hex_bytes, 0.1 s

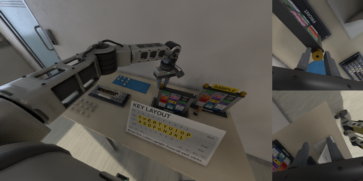R 443 294 40, 0 100 0, -64 0 -77, 44. L 154 364 406, 0 100 0, -96 0 -27, 32. Base. Head 19 45. Camera 555, 0 71 71, 100 0 0

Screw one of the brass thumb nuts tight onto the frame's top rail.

8008008008008008009A07FF7FE7F17FF7FD549B48800800800800800
